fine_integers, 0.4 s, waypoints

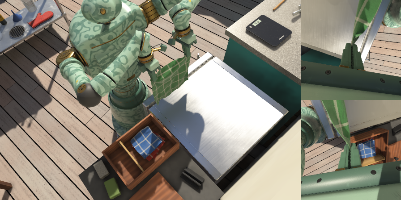R 382 12 287, 24 0 -97, 97 0 24, 2. L 385 219 292, 24 1 -97, -97 -1 -24, 2. Base. Camera 901 -306 1177, -43 23 -87, 62 77 -10
38250,1220,28697,20897,20923,2585,237,38523,21857,29178,-20959,20831,-2463,244,0,0,0

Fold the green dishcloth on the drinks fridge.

38358,1172,28150,20768,20804,2718,422,38540,22014,28527,-20881,20741,-2697,217,-2,3,3
